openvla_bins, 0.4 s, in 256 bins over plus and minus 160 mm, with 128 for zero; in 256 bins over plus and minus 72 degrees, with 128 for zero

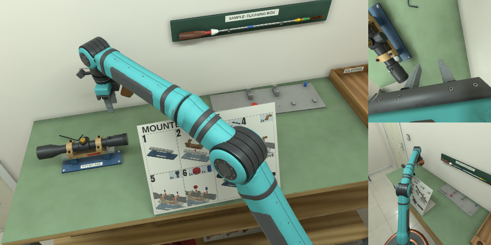R -265 -65 1136, 7 70 72, 2 -72 70, 43. Base. Camera 1757, -7 -69 -72

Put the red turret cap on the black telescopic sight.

128 128 128 128 128 128 100 128 86 128
